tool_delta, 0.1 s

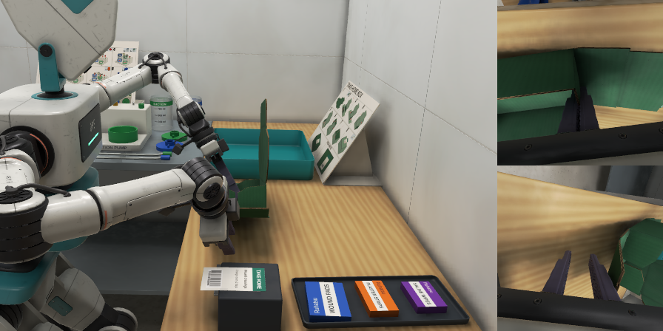R -28 507 949, 18 78 60, -3 -61 79, 34. L -17 537 1279, 52 82 -23, -4 29 96, 2. Camera 564, 1 33 94, 100 -3 0

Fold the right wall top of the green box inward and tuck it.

R503506516500499500501 L501497502487500508498
